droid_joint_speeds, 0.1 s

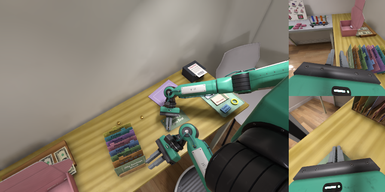R joints 35 6 -62 51 -93 79 -109, 457 60 19, -54 54 -64, 71 71 0, 4. L joints -23 -3 -21 122 -75 -103 -109, 312 301 208, 12 88 -45, 95 -23 -19, 18. Torso joints 845. Base. Camera 113 421 983, 51 -32 -80, -60 -80 -6

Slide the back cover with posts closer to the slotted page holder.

[-0.33, 0.19, 0.25, 0.51, -0.20, -0.39, 0.57, 1.00, 0.00, 0.00, 0.00, -0.01, 0.00, 0.00, 0.01, 0.83, 0.003, 0.000, 0.000, 0.00]
